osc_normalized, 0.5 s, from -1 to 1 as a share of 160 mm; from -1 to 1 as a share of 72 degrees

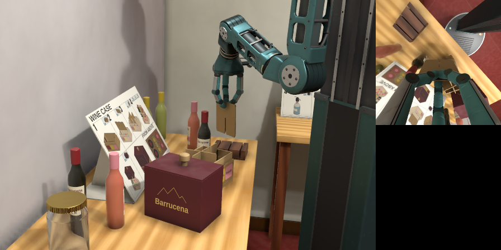R 106 -308 231, -1 0 -100, 37 93 -1, 0, tips 0 -6 151, 6 3 151, -9 5 152. Base. Camera 760 811 537, -41 -87 -28, -91 42 2

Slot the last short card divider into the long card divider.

[0.382, 0.266, 0.012, 0.001, -0.001, 0.260, 0.75, 0.000, 0.000, 0.000, 0.000, 0.000, 0.000, 0.000, 0.000, 0.000, 0.000, 0.000, 0.000]
